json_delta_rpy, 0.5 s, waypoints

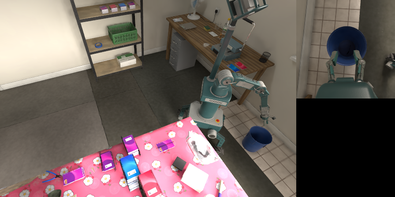R 643 65 444, 44 -40 -81, -67 -74 0, 39. Base. Camera -310 -1247 1990, -19 63 -76, 96 30 1

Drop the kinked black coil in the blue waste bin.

{"arm": {"position": {"x": -9.6, "y": -3.0, "z": 60.0}, "rotation": {"roll": 0.1, "pitch": 0.1, "yaw": -0.7}, "grip": 0.73}}
